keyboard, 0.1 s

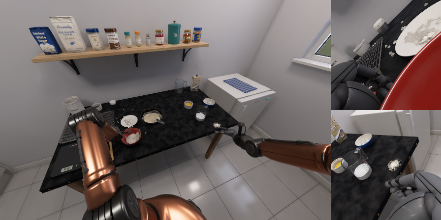R 322 520 408, -68 43 59, 73 41 54, 81, tips 13 -10 103, 18 89 104, 3 90 105, -11 90 102. L -384 744 559, -8 96 27, 58 27 -77, 16, tips 13 -26 104, 20 -54 106, 5 -55 105, -9 -34 55. Camera 759, 0 66 75, 100 0 0

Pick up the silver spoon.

L> w1 x7
